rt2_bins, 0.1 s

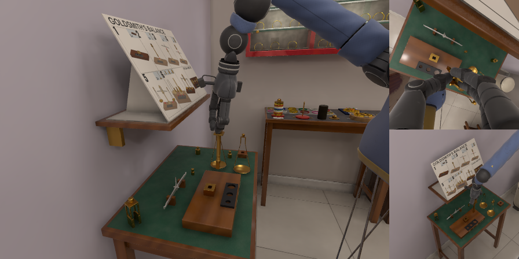R 657 -55 241, 18 -12 -98, 25 -96 16, 2, tips 0 -15 175, 15 1 174, -15 19 178. Base. Camera 616 605 462, 17 -93 -33, -99 -16 -4

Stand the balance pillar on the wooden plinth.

0 132 143 126 128 128 128 255 128 128 128 128 128 128 128 128 128 128 128 128
